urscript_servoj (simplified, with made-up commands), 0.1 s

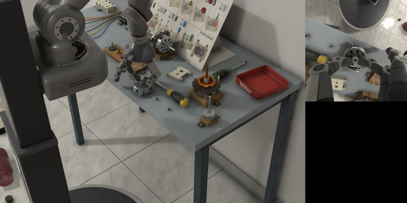R joints -1 43 22 139 -94 17 -17, 358 129 42, 0 0 -100, -50 86 0, 14, tips 0 -22 158, 30 95 176, 0 15 161, -30 104 173. Torso joints 857. Camera -217 -1133 1046, 34 70 -62, 88 -47 -4
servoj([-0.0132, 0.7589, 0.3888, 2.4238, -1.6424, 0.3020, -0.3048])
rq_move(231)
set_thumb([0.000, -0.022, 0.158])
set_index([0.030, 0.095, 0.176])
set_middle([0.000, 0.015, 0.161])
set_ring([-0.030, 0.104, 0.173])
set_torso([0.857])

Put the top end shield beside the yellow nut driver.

servoj([-0.0177, 0.7808, 0.3767, 2.4160, -1.7056, 0.2968, -0.2467])
rq_move(255)
set_thumb([0.000, -0.014, 0.154])
set_index([0.030, 0.094, 0.177])
set_middle([0.000, 0.003, 0.154])
set_ring([-0.030, 0.108, 0.170])
